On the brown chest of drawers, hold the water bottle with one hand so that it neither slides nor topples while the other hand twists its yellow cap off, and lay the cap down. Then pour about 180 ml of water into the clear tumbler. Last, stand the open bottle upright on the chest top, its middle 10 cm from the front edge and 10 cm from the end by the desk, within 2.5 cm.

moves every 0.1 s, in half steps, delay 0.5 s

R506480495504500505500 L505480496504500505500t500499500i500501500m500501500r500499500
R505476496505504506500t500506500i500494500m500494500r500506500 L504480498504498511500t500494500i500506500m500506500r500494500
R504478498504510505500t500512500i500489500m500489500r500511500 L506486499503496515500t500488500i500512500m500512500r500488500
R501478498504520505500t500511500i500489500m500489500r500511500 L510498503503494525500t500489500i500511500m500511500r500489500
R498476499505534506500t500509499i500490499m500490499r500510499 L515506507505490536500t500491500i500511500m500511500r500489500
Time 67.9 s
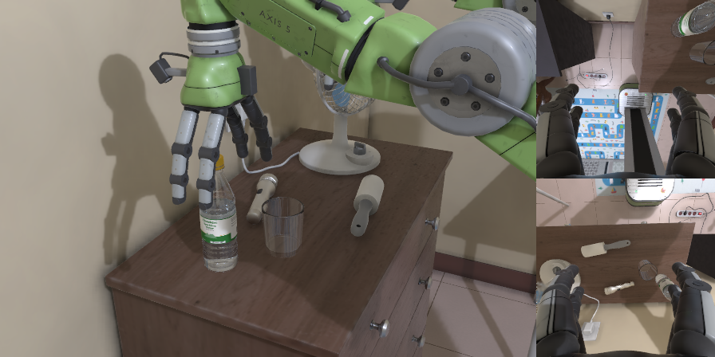C526 R537568492503600498455500411126t518426647i518574647m482574647r482426647e603530451 L487577409504600498545500589126t518574647i518426647m482426647r482574647e553534367

R497476498504540508500t500506500i500489500m500489500r500511500 L517508511507486546500t500494500i500510500m500510500r500490500
R497476498502544507500t500505500i500489500m500489500r500511500 L518512516508486549500t500495500i500504500m500504500r500496500
R497476498502546507500t500505500i500488500m500488500r500512500 L517514518509488550500t500495500i500504500m500504500r500496500
R495476496505544506500t500507500i500489500m500489500r500511500 L514512521511490551500t500500501i500509500m500509500r500491500
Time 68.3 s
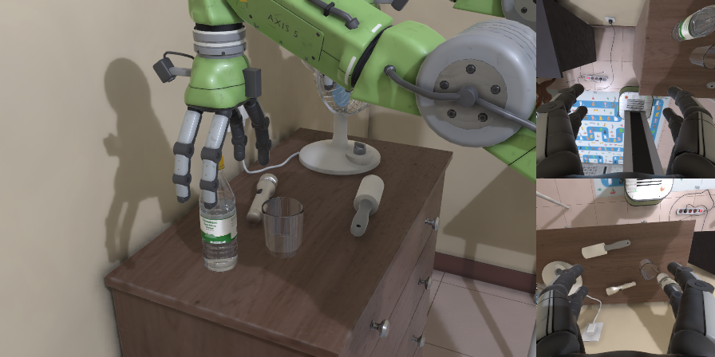C526 R536568492503600499448500415110t518437647i518563647m482563647r482437647e602530452 L487577409494600499542503591110t518563647i518437647m482437647r482563647e557540366

R496478495505544506500t500508500i500489500m500489500r500511500 L513512523512492550500t500486501i500530498m500530498r500470498
R498478493502544507500t500508500i500488500m500488500r500512500 L514514524514494551500t500499500i500499500m500499500r500501500
R498478493502544507500t500509500i500490500m500490500r500510500 L515514527515498552500t500501499
R498478493502544507500t500509500i500495500m500495500r500505500 L514514531516502551500
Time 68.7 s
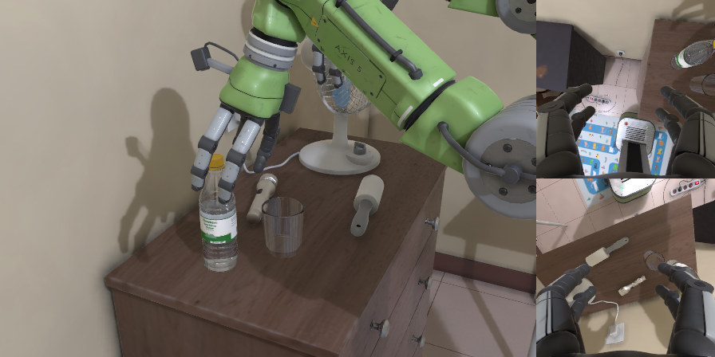C526 R535568493502600499423501436089t518445647i518550647m482550647r482450647e600531453 L488579413459591503530510595094t518555647i518445647m482445647r482555647e570559364

R498476493504544508500t500509500i500497500m500497500r500503500 L511516534519506550500
R498476493504546508500t500501500i500497500m500497500r500503500 L510518536520510549500
R498478493502546507500t500510498i500482496m500482496r500518496 L511518539520518546500
R497478490502544507500t500503500i500499500m500499500r500501500 L508518539521526542500
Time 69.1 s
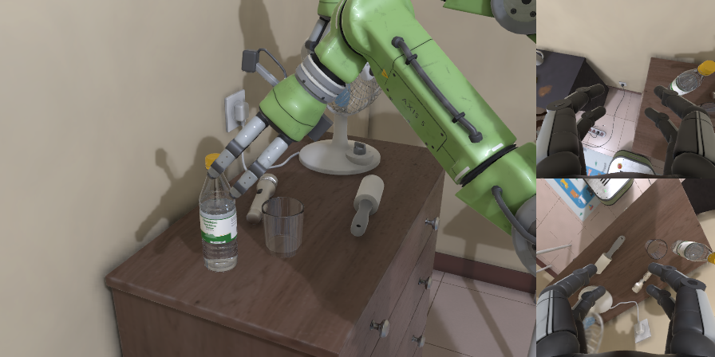C526 R532567493502600500406501465064t518455647i518536647m482536647r482464647e599531453 L490581419428569509522510597082t518551648i518453647m482453647r482547647e582575359

R497478490502544507500t500507499i500495499m500495499r500505499 L505518539522534537500
R499478489502544507500t500500501i500509501m500509501r500491501 L502516540520540533500
R499476489502542507500 L501516534516542525500
R499476489501538508500i500506501m500506501r500494501 L501514528512542517500
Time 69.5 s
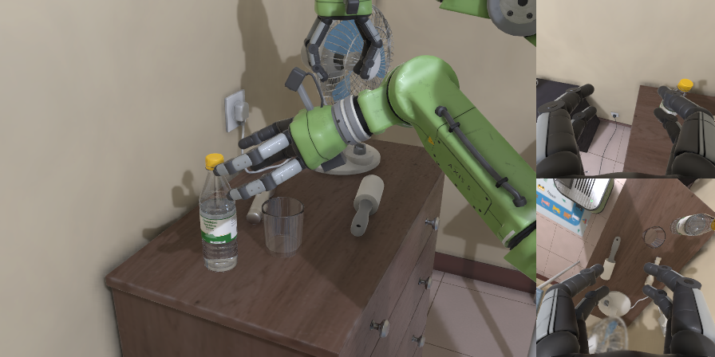C526 R531567494501600500400501499049t518464646i518529646m482529646r482471646e597531453 L491583428410538523526504596089t518553647i518447647m482447647r482553647e591587351

R499474489501536508500 L499512524509540515500
R499476489502536507500 L499504514507528511500
R499474489502536507500
R503474490502528507500
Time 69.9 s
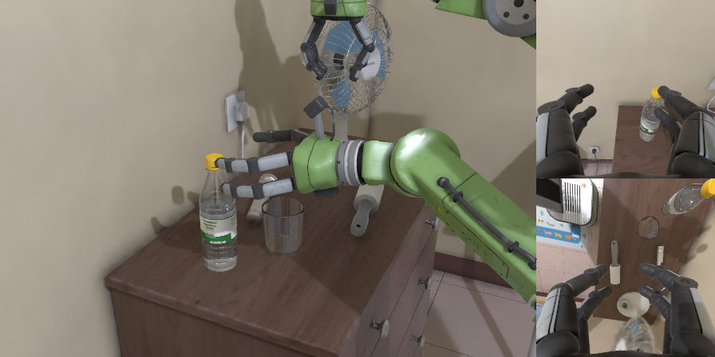C526 R529567493501600501405501531047t518468647i518531646m482531646r482469646e596532453 L492586438415512551552499586090t518553647i518447647m482447647r482553647e596593343

hold
hold
R505474494
hold
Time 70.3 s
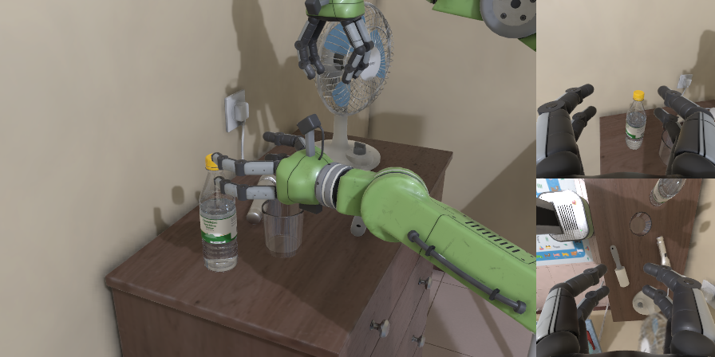C526 R527567492500600501417500556050t518467647i518533647m482533647r482467647e595532453 L491587441426504568568499574090t518553647i518447647m482447647r482553647e596591341

hold
hold
R506474492
R509476489
R509476489 L508504499
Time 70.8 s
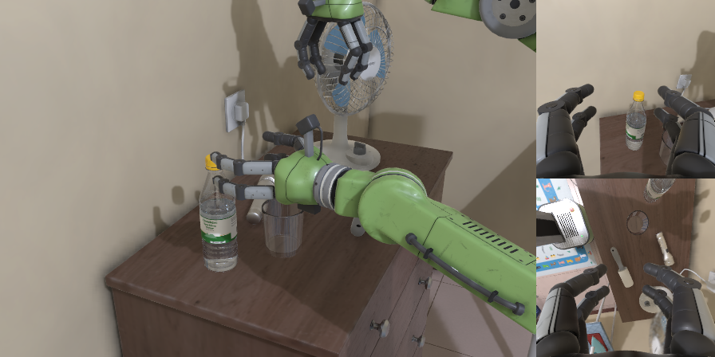C526 R527567492501600501420500560050t518467647i518533647m482533647r482467647e595532453 L491586442426504568568500574090t518553647i518447647m482447647r482553647e596591342

hold
hold
hold
hold
R506476492 L504500501
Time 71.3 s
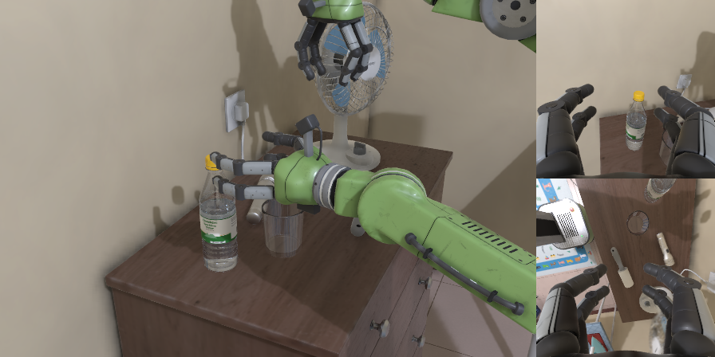C526 R527568491501600501420500560050t518467647i518533647m482533647r482467647e595533453 L491587442427504568568499574090t518553647i518447647m482447647r482553647e596591341

L498496499503498502500
R506474492 L490490497505498506500
L482482497508496509500
L475476496511498511500
L472470501512502514500
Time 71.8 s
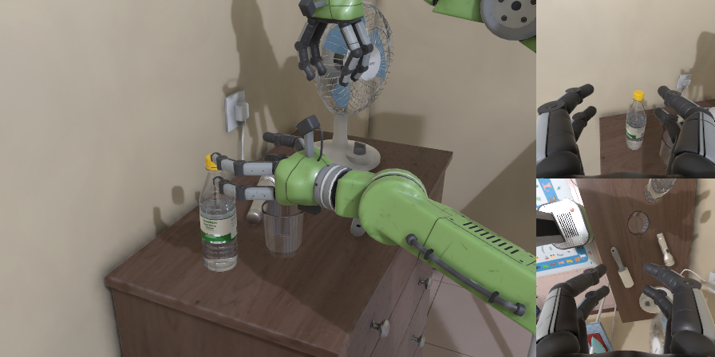C526 R527568491500600501420500560050t518467647i518533647m482533647r482467647e595533453 L491587441427504568568499574090t518553647i518447647m482447647r482553647e596591341

L475472506511506516500
L485476516509514515500e443436542
L497488523505522509500
L502502530501526506500
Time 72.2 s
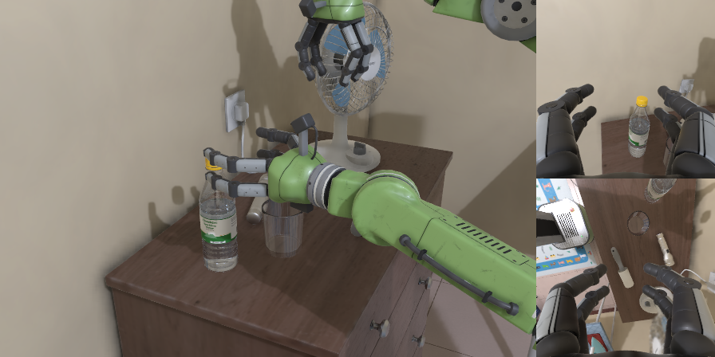C526 R527568491500600501420500560050t518467647i518533647m482533647r482467647e595533453 L487583441425497566566499575090t518553647i518447647m482447647r482553647e593591344

R505474494 L505518529496528499500
L508530526489528494500
L511540519486526489500
L511542511485522486500
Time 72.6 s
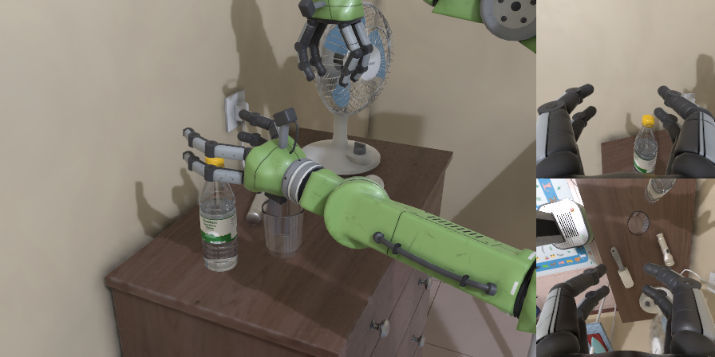C526 R527568491500600501420500560050t518467647i518533647m482533647r482467647e595533453 L482577443429485569570501571090t518553647i518447647m482447647r482553647e589582346

L509538505487516487500
L509528502491510493500
L507514498495504496500
L505506496497502498500
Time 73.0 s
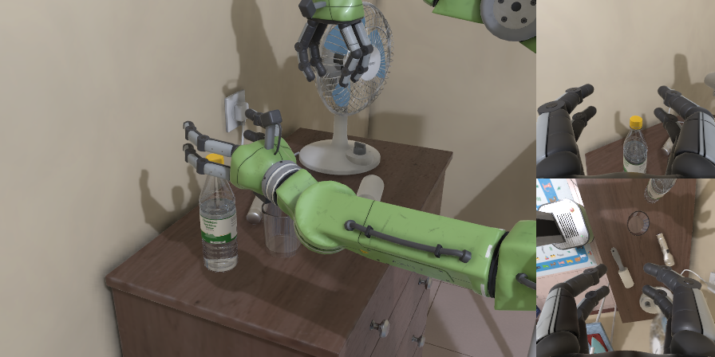C526 R527568491500600501420500560050t518467647i518533647m482533647r482467647e595533453 L482581451447488584584503554090t518553647i518447647m482447647r482553647e581570351

hold
hold
L508502496
R505474494 L509504495
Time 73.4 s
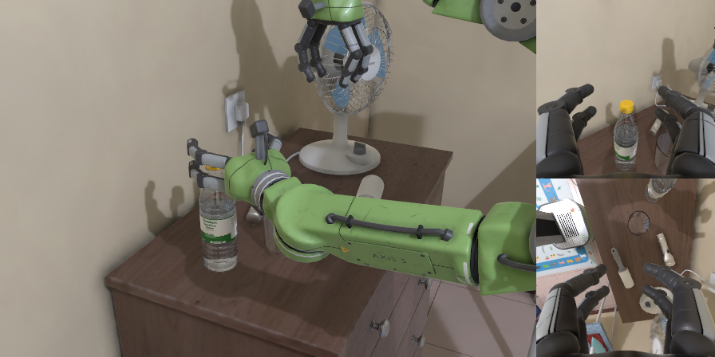C526 R527568491501600501420500560050t518467647i518533647m482533647r482467647e595533453 L483588453456499590590500544090t518553647i518447647m482447647r482553647e577566352

R506486492e469506517 L509516495e467520520
R508502493e469522517 L506532495e466534521
R508518499e465538519 L505544496e464544523
R506532499504500505500e465548519 L505552496e464552523
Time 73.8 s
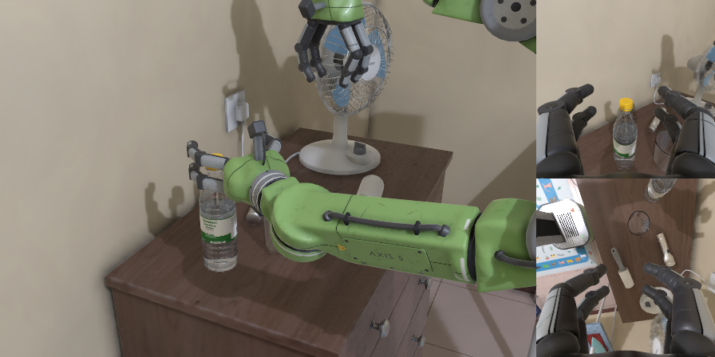C526 R527568491501600501420500560050t518467647i518533647m482533647r482467647e595533453 L483588453456500590590500544090t518553647i518447647m482447647r482553647e577566352

R505532496502500504500e465548519 L505552496e466552521
R507526498e465544519 L505544496e466548521
R508524496e467540517 L506540495e466546521
R508524496e467542517 L506542495e466546521
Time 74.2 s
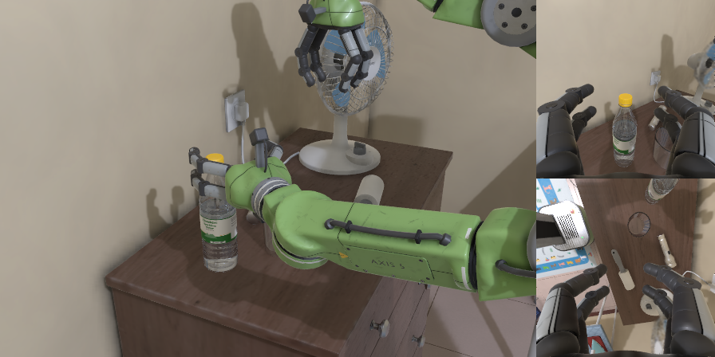C526 R527572491500600500420500561050t518467647i518533647m482533647r482467647e595538452 L484593453456500590590500544090t518553647i518447647m482447647r482553647e577571352

R508524496e467542517 L506544495e466546521
R507522498e467538517 L505540496e467544520
R505510496e464528517 L505530496e470538520
R506496495e464512517 Le470522520
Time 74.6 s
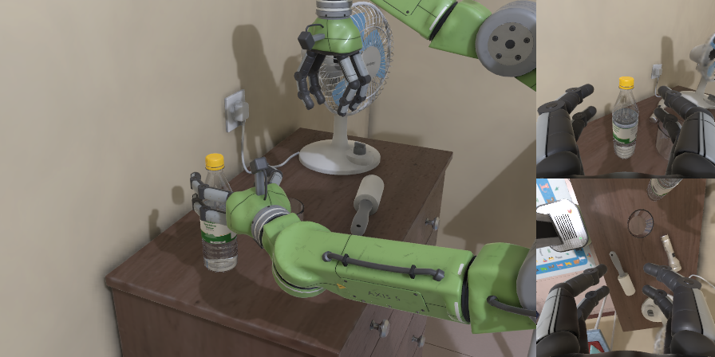C526 R527582491500600500420500561050t518467647i518533647m482533647r482467647e595547453 L483603453456500590590500544090t518553647i518447647m482447647r482553647e577579353

hold
R508482496
hold
hold
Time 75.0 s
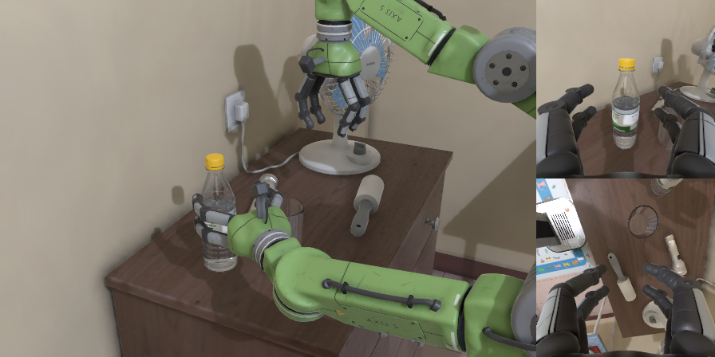C526 R527592491500600500420500561050t518467647i518533647m482533647r482467647e595557453 L483613453456500590590500544090t518553647i518447647m482447647r482553647e577591353

L504514505
L498526516t500496500i500502500m500502500r500498500e457524533
L491534528t500494500i500504500m500504500r500496500
L486542537i500504500m500504500
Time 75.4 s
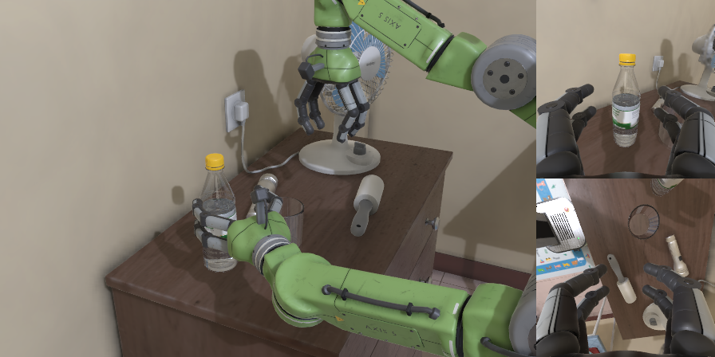C526 R527593491500600500420500561050t518467647i518533647m482533647r482467647e595558453 L484613453456500590590500544090t518553647i518447647m482447647r482553647e577591352

L483538545i500504500m500504500r500496500
L482534549500498500500t500495500i500511500m500511500r500489500
L480524552t500502500i500501500m500501500r500499500
L480518552t500499500i500504500m500504500r500496500
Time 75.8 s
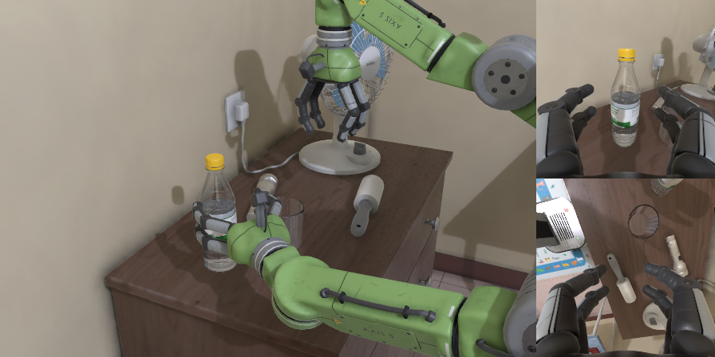C526 R527593491500600500420500560050t518467647i518533647m482533647r482467647e595558453 L482617456456500590590500544087t518551647i518448647m482448647r482552647e574595355

R506480495502500504500 L482510547t500499500i500505500m500505500r500495500
L485502539500500500500t500497500i500505500m500505500r500495500
L492494524t500496500i500505500m500505500r500495500
L501488511t500496500i500505500m500505500r500495500
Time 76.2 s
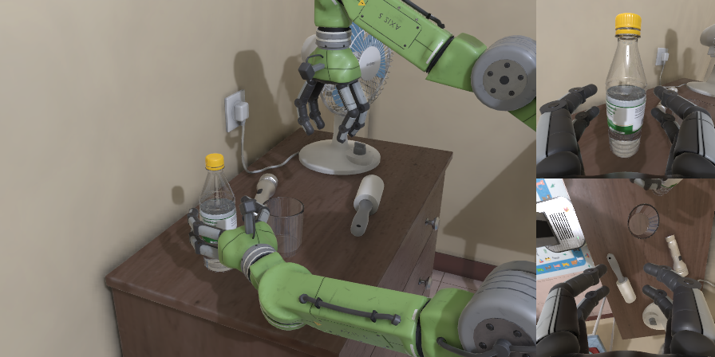C526 R527593491500600500420500560050t518467647i518533647m482533647r482467647e595558453 L477625467456500590590500544073t518545647i518456647m482456647r482544647e565599365

L507490501t500496500i500505500m500505500r500495500
Lt500495500i500505500m500505500r500495500
Lt500495500i500505500m500505500r500495500
L505476494502500504500t500495500i500505500m500505500r500495500
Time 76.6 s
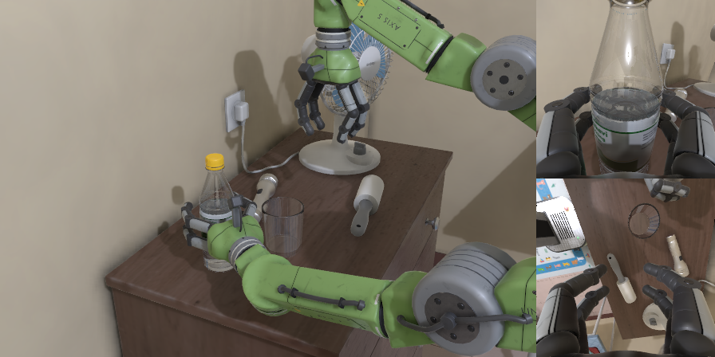C526 R527594491501600500420500560050t518467647i518533647m482533647r482467647e595558453 L471628478456499590590500544068t518544647i518460647m482460647r482540647e557597374

Lt500495500i500506500m500506500r500494500
Lt500494500i500506500m500506500r500494500
L508474493t500494500i500506500m500506500r500494500
Lt500494500i500506500m500506500r500494500
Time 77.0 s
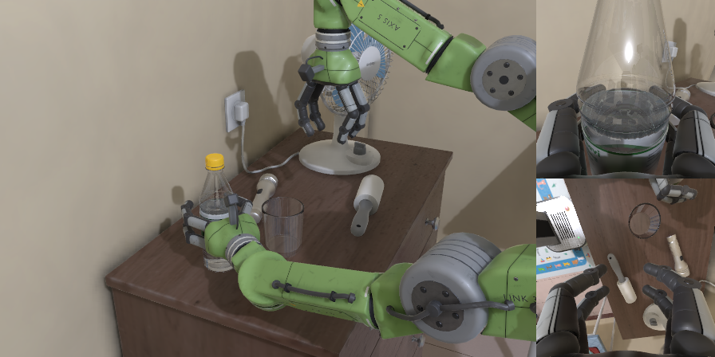C526 R527594491501600500420501560050t518467647i518533647m482533647r482467647e595558453 L471629480456500590590499544057t518538647i518466647m482466647r482534647e557597375

Lt500494500i500506500m500506500r500494500
Lt500494500i500506500m500506500r500494500
L506472495t500494500i500506500m500506500r500494500
Lt500494500i500506500m500506500r500494500
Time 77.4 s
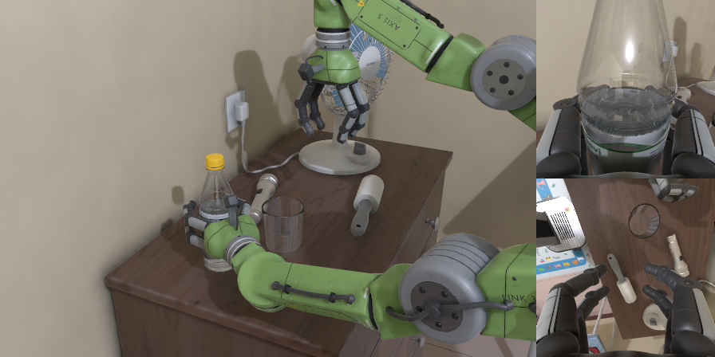C526 R527594491501600500420501560050t518467647i518533647m482533647r482467647e595558453 L471630480456500590590500544043t518531647i518472647m482472647r482528647e557597375

Lt500494500i500506500m500506500r500494500
R506478495 Lt500494500i500501500m500500499r500494500
Lt500494499r500500499
Lt500494499
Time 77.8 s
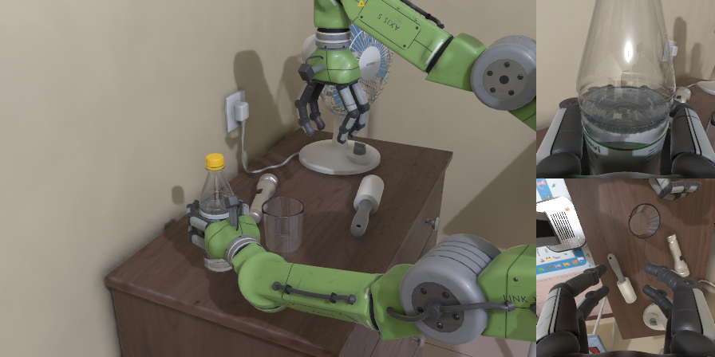C526 R527594491501600500420501560050t518467647i518533647m482533647r482467647e595558453 L471629480456500590590500544028t518524647i518479647m482479647r482521647e557597375

Lt500494500
Lt500498499i500506498m500503499r500496499
Lt500486493i500526488m500523490r500476490
Lt500475484i500541475m500539477r500461476
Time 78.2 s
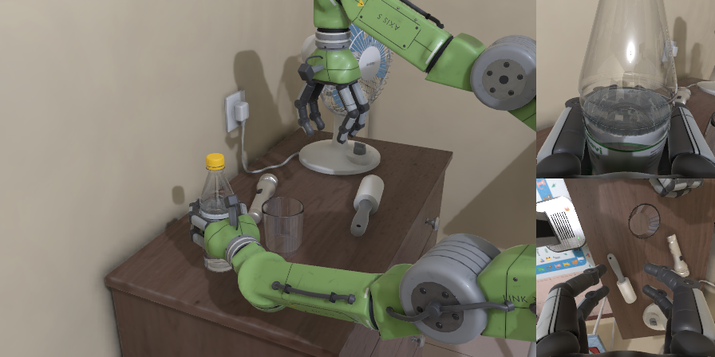C526 R527594491501600500420501560050t518467647i518533647m482533647r482467647e595558453 L471629480456500590590500544017t518516647i518483647m482483647r482515647e557597375

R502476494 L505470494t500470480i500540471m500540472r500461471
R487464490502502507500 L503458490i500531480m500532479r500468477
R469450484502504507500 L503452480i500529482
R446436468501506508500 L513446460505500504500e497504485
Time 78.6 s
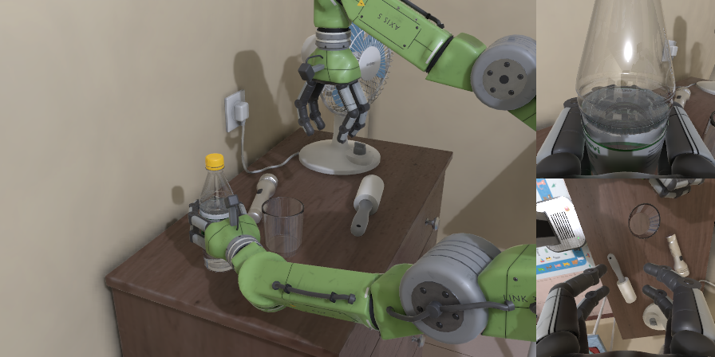C526 R527594491501600500420501560050t518467647i518533647m482533647r482467647e595558453 L471630480456501590590500544013t518511647i518483647m482482646r482515646e557597375

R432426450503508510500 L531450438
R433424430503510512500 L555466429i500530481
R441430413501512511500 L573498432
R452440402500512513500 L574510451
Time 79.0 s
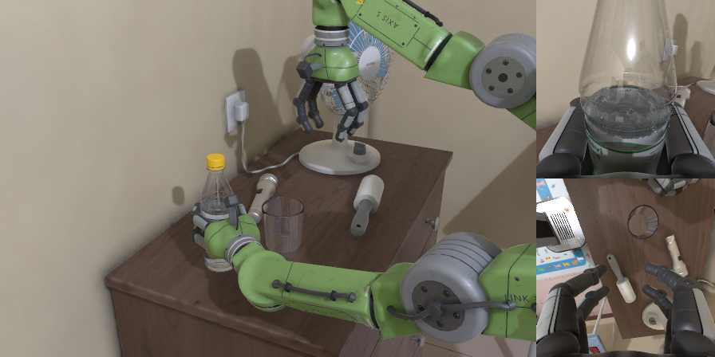C526 R525591491500600500421500561050t518467647i518533647m482533647r482467647e592555453 L471629479456501590590500544000t518506643i518497640m482494641r482504641e558597373

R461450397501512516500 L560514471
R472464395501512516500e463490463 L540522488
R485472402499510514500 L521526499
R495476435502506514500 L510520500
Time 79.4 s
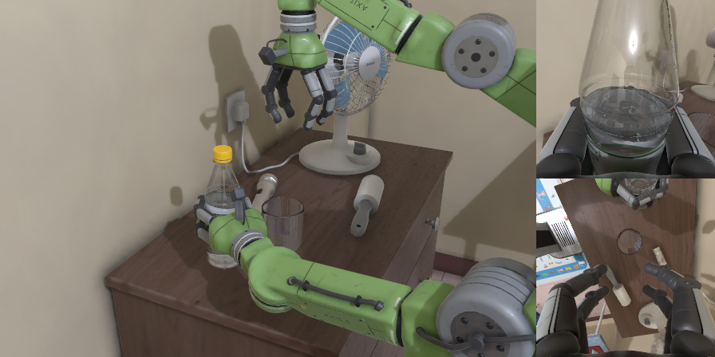C526 R509584481501600501424501565050t518467647i518533647m482533647r482467647e579547450 L478622467455500590590500545000t518506643i518496641m482494641r482504641e571602360

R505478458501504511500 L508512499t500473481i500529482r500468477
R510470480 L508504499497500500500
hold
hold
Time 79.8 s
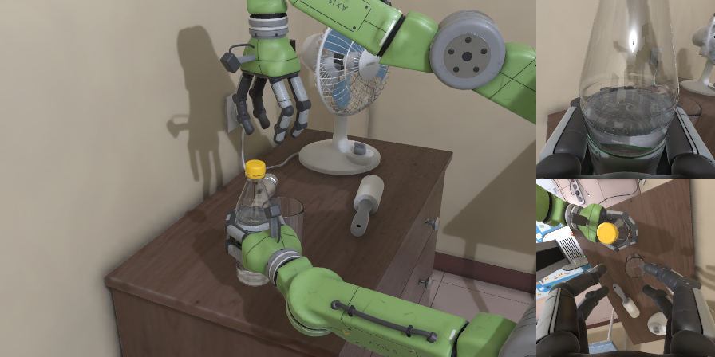C526 R500583462501600499430501571050t518467647i518533647m482533647r482467647e575546442 L488625461455499590590500545000t518506643i518496641m482494641r482504641e578605355

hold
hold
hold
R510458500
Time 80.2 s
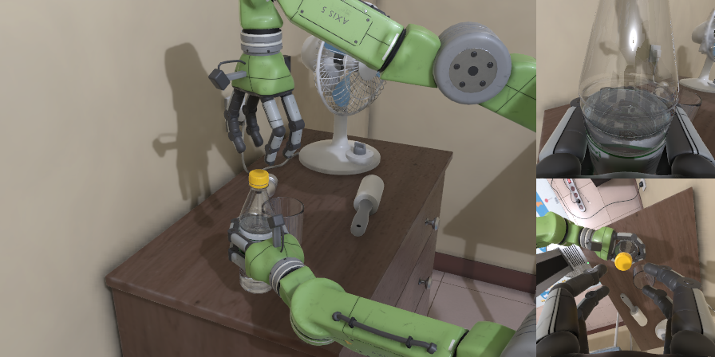C526 R498586452500600500432500573050t518467647i518533647m482533647r482467647e574550437 L489628462456499590590500544000t518506643i518496641m482494641r482504641e578607355

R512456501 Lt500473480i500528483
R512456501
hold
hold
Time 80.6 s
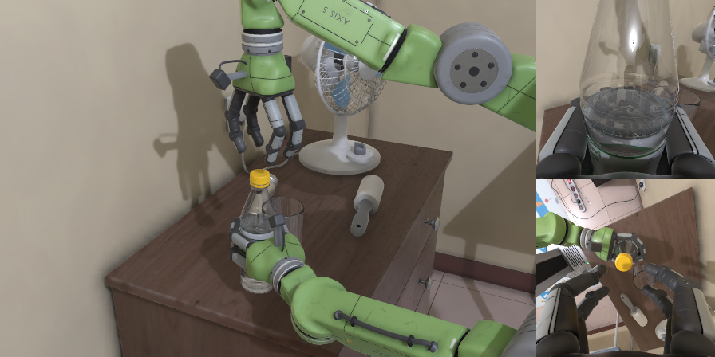C526 R498586453500600499432500573050t518467647i518533647m482533647r482467647e574550437 L489628462456499590590500544000t518506643i518496641m482494641r482504641e578607355

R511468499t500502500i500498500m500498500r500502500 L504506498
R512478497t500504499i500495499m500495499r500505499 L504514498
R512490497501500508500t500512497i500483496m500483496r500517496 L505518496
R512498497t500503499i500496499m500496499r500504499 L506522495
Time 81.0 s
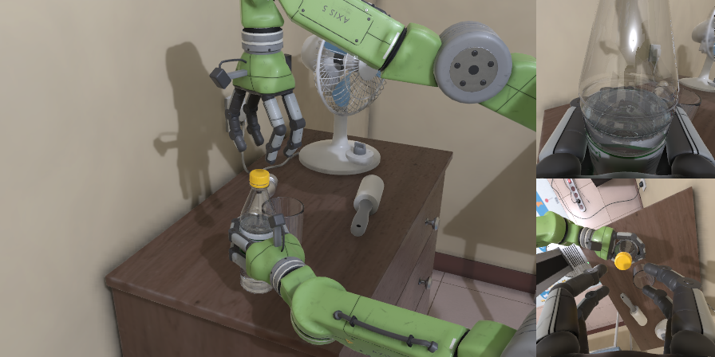C526 R498586453500600499432500573050t518467647i518533647m482533647r482467647e575550437 L489628462456499590590500544000t518505643i518496641m482494641r482504641e578607355

R511504499t500497501i500503501m500503501r500497501 L506522495
R508504499502500507500
R506500499 Lt500473480i500528484r500468476
R506496499
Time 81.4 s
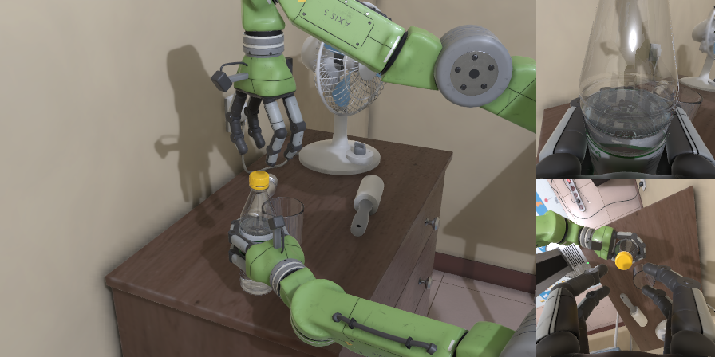C526 R498588453500600499432500573043t518470646i518530646m482530646r482470646e575553437 L489629462456499590590500544000t518505643i518496641m482494641r482504641e578607356

Rm500501500r500499500
R508482499
hold
R508480499
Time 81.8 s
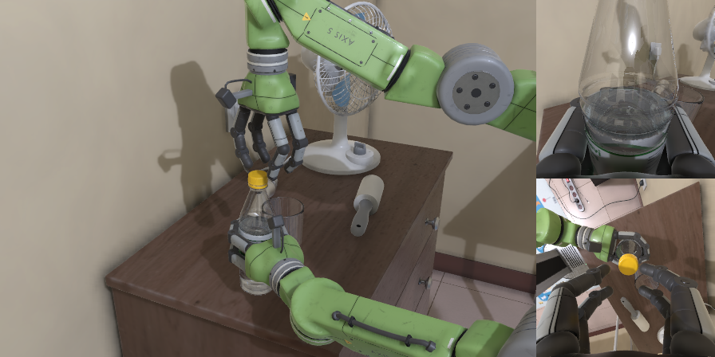C526 R499595453499600500432500573042t518470646i518529646m482529646r482471646e575559437 L489629462456500590590500544000t518505643i518496641m482494641r482504641e577607356

Rt500503500i500498500m500498500r500502500
R505482504502500504500t500505500i500495500m500495500r500505500
R499486507503498502500t500505500
Rt500505500i500495500m500495500r500505500 Lt500472479i500528484
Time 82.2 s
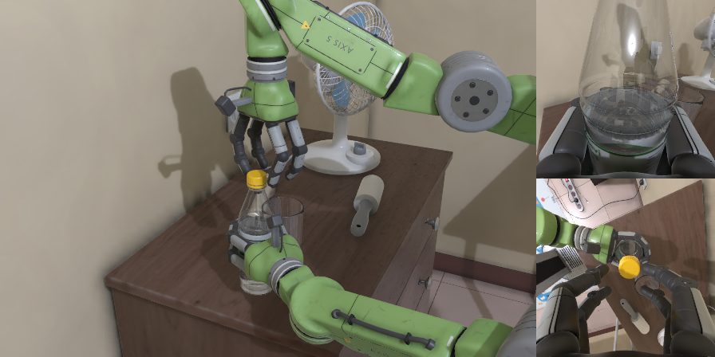C526 R499596453499600500432500573043t518470647i518530646m482530646r482470646e575560437 L489629462455501590590500545000t518505642i518496641m482494641r482504641e577607356

Rt500505500i500495500m500496500r500504500
Rt500505500i500495500m500496500r500504500
Rt500505500i500501500m500496500r500504500
Rt500499500i500501500m500496500r500504500
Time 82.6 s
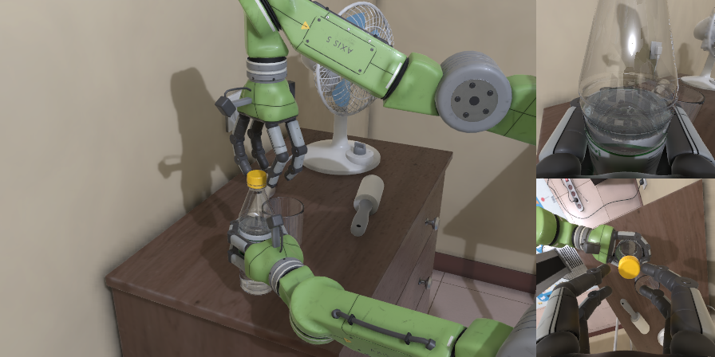C526 R499596453499600500432500573039t518473647i518528646m482528646r482472646e575560437 L489629462455501590590500545000t519505642i518496641m482494641r482504641e577607356

R507478501m500496500r500504500
Rm500496500r500504500
Rm500496500r500504500
R508478499m500496500r500504500
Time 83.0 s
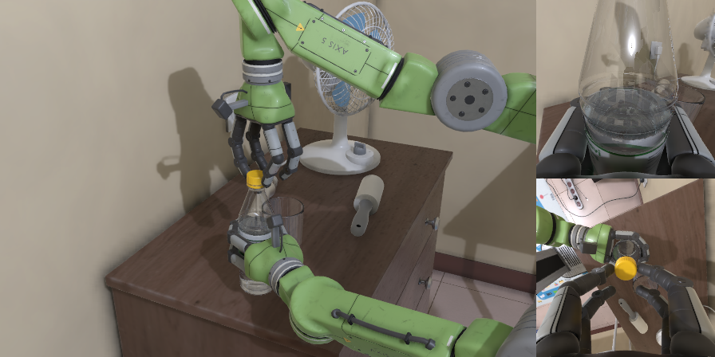C526 R498597454500600500431500573028t518479647i518523647m482522646r482478646e574560438 L489629462455501589589500545000t519505642i518495641m482494641r482504641e577607356

Rt500501500m500496500r500504500 Lt500472478i500527485
R508478499m500496500r500504500
Rm500496500r500504500
Rm500495500r500504500
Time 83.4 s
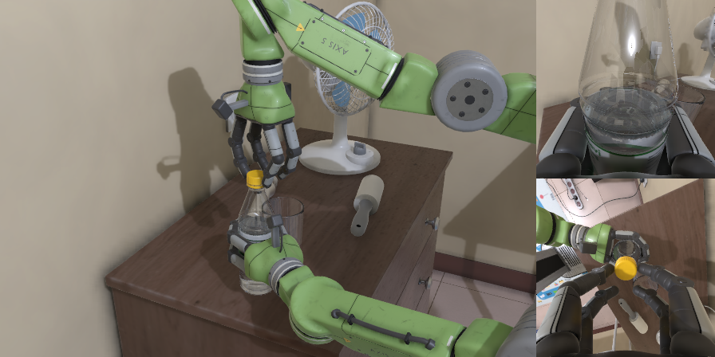C526 R498597454500600500431500573031t518477647i518524647m482517646r482483646e574560438 L488629462455501590590500545000t519505642i518495641m482494641r482504641e577606356

Rm500495500r500505500
Rm500495500r500505500
Rm500495500r500505500
R508480499t500508497i500490497m500492496r500508496
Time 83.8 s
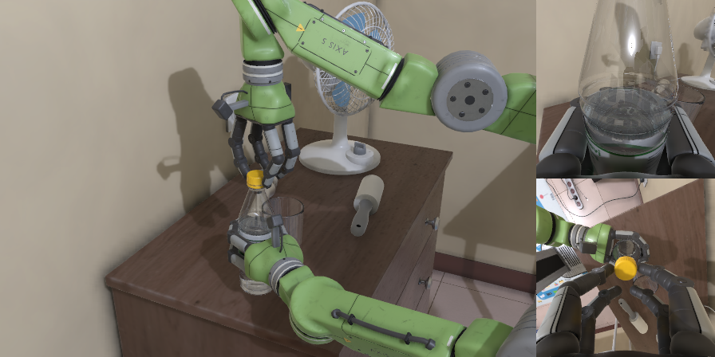C526 R498598454500600500431500573030t518478647i518524647m482512646r482488646e574560438 L488629462455501590590500545000t519505642i518495642m482494641r482504641e577606356

R506484499t500522491i500470487m500474483r500526483
R506484499t500532483i500456475m500460468r500540468
Rt500535480i500454471m500458464r500542464
Ri500454471
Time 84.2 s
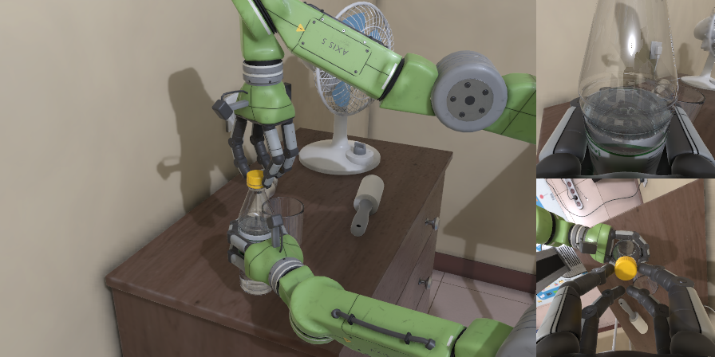C526 R498598454500600500431500573030t518478647i518524647m482508647r482492647e574560438 L488629462455501590590500545000t519505642i518495642m482494641r482504641e577606356

Rt500534481m500459465r500541465
hold
R507480501502494504500
R507482501500484503500
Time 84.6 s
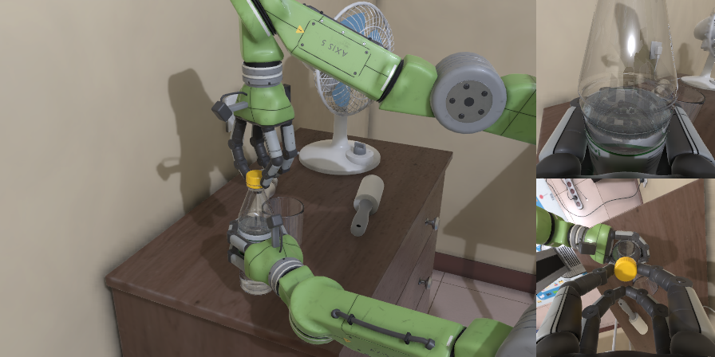C526 R498598454500600500431500573024t518481646i518521645m482505645r482495645e574561438 L488629462456501590590500544000t519505642i518495642m482494641r482504641e577606356

R506482502499478504500
R506482502501476506500
R506480502504476505500
R504482501502476504500 Li500527486r500467475
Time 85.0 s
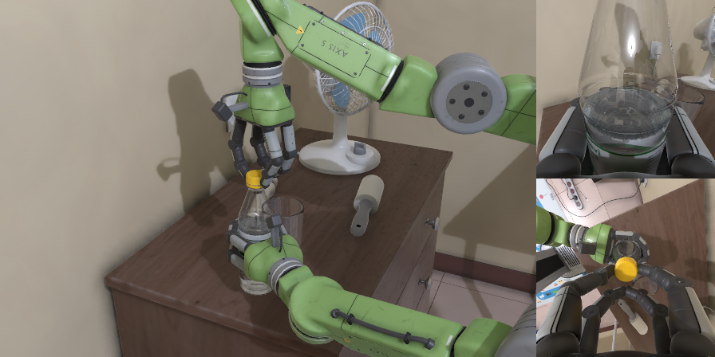C526 R498598454500600500431500572024t518481645i518521645m482504645r482495645e574561438 L488629462456501590590500544000t519505642i518495642m482494641r482504641e577606356

R504482501502476504500
R504480501501476506500
R506480499501474506500
R504482501502474504500
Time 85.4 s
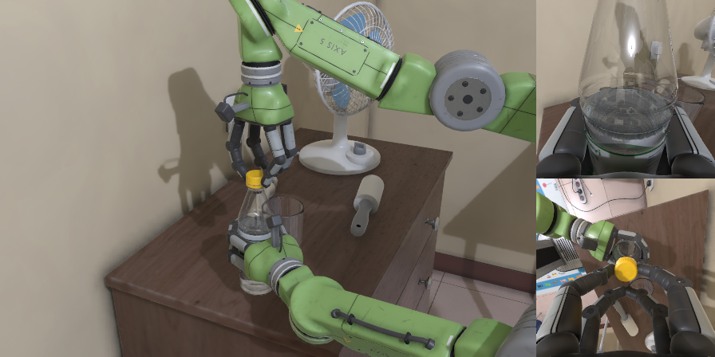C526 R497598455500600500422501562023t519481645i518521645m482504645r482495645e573560438 L488629462455501589589500545000t519505642i518495642m482494641r482504641e577606356

R504480501502474504500
R506480499501474506500
R506480499502474507500
R504480501504474505500
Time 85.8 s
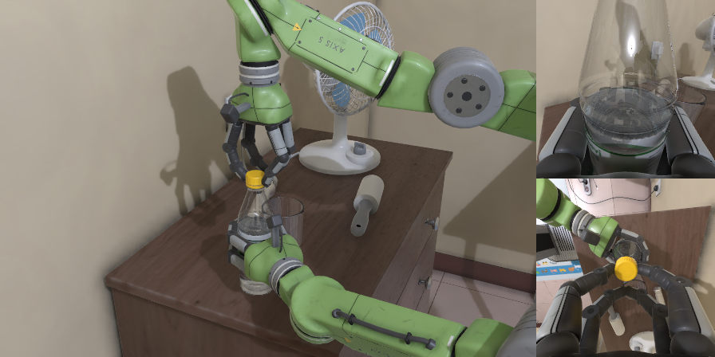C526 R497598455500600500412501547023t520481645i518521645m482504645r482495645e573559439 L488629462454501589589500546000t519505642i518495642m482494641r482504641e577607356

R504480501502476504500
R504480501501476506500
R504480501501484506500
hold
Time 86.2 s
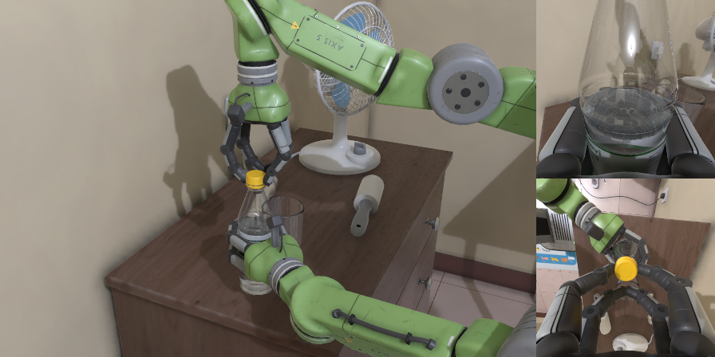C526 R496598455500600499405501531023t519482645i518521645m482504645r482495645e573558439 L488629462455501589589500545000t519505642i518495642m482494641r482504641e577607356

hold
R506478499504478505500
R501476498505452506500t500531484i501456474m500461469r500539469
R497474498504432508500t500529485i501458476m500463471r500537471e477462507
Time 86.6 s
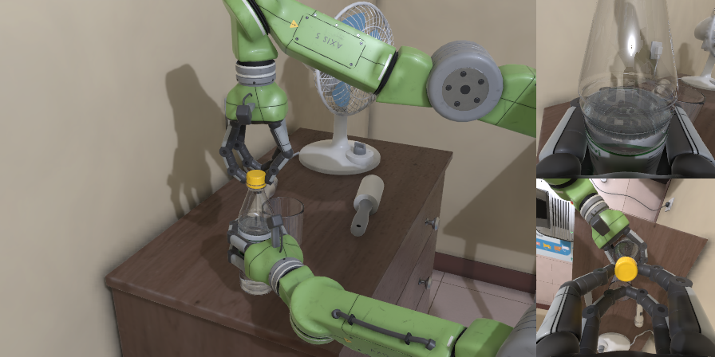C526 R495598455500600500401500514023t518481645i518521645m482504645r482495645e572556439 L488629462455501589589500545000t519505642i518495642m482494641r482504641e577607356

R492472497504416508500t500528486i501460478m500464473r500536473 Lt500472478m500531480
R492472494504404505500t500527487i501461479m500465474r500535475e471464508
R495472491504400505500m500465475r500534475e468470508
R496470489502398507500i501462480m500466475e472474506
